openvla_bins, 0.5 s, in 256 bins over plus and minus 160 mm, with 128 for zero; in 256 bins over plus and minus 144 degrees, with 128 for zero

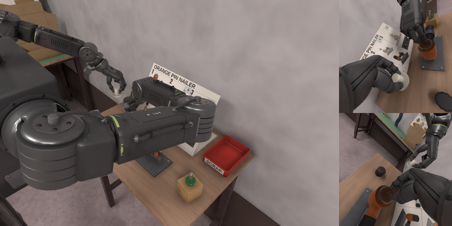R -159 7 936, -1 78 63, -64 -49 59, 6, tips 12 28 105, 20 46 106, 5 48 105, -8 34 51, -18 34 46. L -240 -104 1025, -2 78 62, -100 -2 -1, 18, tips 13 -23 104, 20 -52 106, 6 -54 105, -8 -36 47, -19 -35 42. Base. Camera 795, 1 -78 -63

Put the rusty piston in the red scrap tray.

130 84 91 128 128 128 0 128 129 128 128 128 128 128 128 128 128 129 127 128 128 127 128 128 128 128 128 128 9 128 128 128 128 128 128 128 128 128 128 128 128 128 128 128 128 128 128
